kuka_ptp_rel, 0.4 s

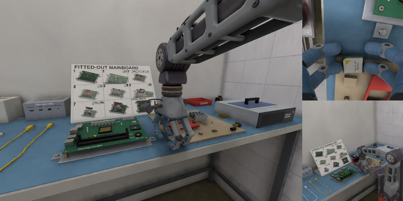R joints 1 -13 114 0 79 -10, 607 -7 5, 0 -1 -100, 99 17 0, 34, tips 18 -25 130, 18 26 131, -18 26 130, -18 -26 130. Torso joints 39. Base. Head -19 12. Camera 305 160 214, 92 -32 -21, -32 -95 0

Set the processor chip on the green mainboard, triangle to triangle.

GRIP(23.5)
SET_thumb({thumb_x 0.0, thumb_y 1.0, thumb_z 0.0})
SET_index({index_x 0.0, index_y -3.4, index_z 0.0})
SET_middle({middle_x 0.0, middle_y -1.3, middle_z 0.5})
SET_ring({ring_x 0.0, ring_y 1.8, ring_z 0.5})
